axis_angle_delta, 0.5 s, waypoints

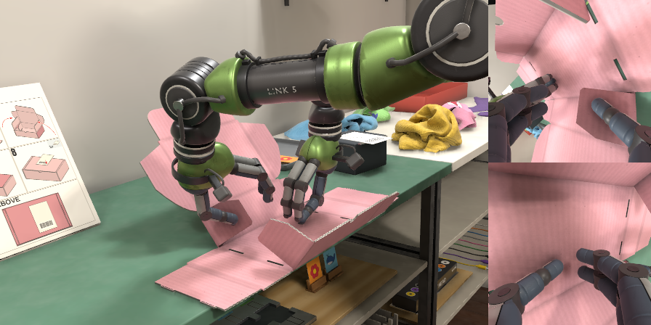R 499 14 846, 15 55 -82, 7 82 57, 15, tips 0 -16 145, 12 16 147, -12 16 147. L 540 123 894, -21 -67 -71, 68 42 -60, 51, tips 0 35 146, 12 -33 146, -12 -33 147. Base. Camera 112 851 1189, 49 -83 -26, -87 -49 -6

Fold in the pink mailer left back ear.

right position: -0.5 -0.4 -1.1; rotation: -0.51 0.86 0.03 0.7; gripper: 4.9; thumb: 0.0 -3.2 0.4; index: 0.0 0.0 0.0; middle: 0.0 0.0 0.0
left position: 0.1 0.8 0.3; rotation: 0.06 0.52 0.85 3.7; gripper: 4.9; thumb: 0.0 -0.2 0.0; index: 0.0 0.0 0.0; middle: 0.0 0.0 0.0
base: 0.0 0.0 0.0
